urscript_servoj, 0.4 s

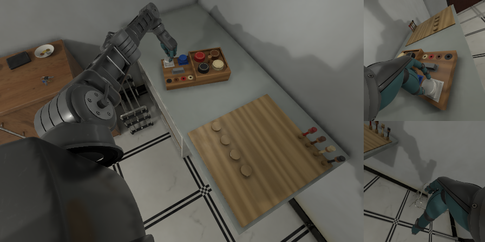R joints -54 54 47 131 58 -57 14, 368 -465 928, 0 0 -100, 100 0 0, 96, tips 15 -12 123, 21 106 124, 4 106 125, -13 107 122. L joints 26 65 1 21 90 -92 -112, 334 762 843, 0 0 -100, -65 76 0, 5, tips -2 -33 124, 31 -61 124, 7 -44 69, -10 -42 62. Torso joints 357. Base. Head 72 64. Camera 179 59 1500, 14 42 -90, 95 -31 0
servoj([-0.9509, 0.9485, 0.8191, 2.2795, 1.0172, -1.0006, 0.2460]) # right
rq_move(0) # right
set_thumb([0.015, -0.012, 0.123]) # right
set_index([0.021, 0.106, 0.124]) # right
set_middle([0.004, 0.106, 0.125]) # right
set_ring([-0.013, 0.107, 0.122]) # right
servoj([0.4523, 1.1372, 0.0117, 0.3711, 1.5768, -1.6124, -1.9591]) # left
rq_move(242) # left
set_thumb([-0.002, -0.033, 0.124]) # left
set_index([0.031, -0.061, 0.124]) # left
set_middle([0.007, -0.044, 0.069]) # left
set_ring([-0.010, -0.042, 0.062]) # left
set_torso([0.357])
set_base([0.000, 0.000, 0.0000])
set_head([1.2551, 1.1174])

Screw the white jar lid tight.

servoj([-0.9505, 0.9488, 0.8189, 2.2801, 1.0171, -1.0010, 0.2471]) # right
servoj([0.4615, 1.1341, 0.0066, 0.3591, 1.5716, -1.6112, -1.9661]) # left
rq_move(190) # left
set_thumb([0.003, -0.017, 0.125]) # left
set_index([0.027, -0.073, 0.125]) # left
set_ring([-0.010, -0.042, 0.061]) # left
set_head([1.2533, 1.1174])
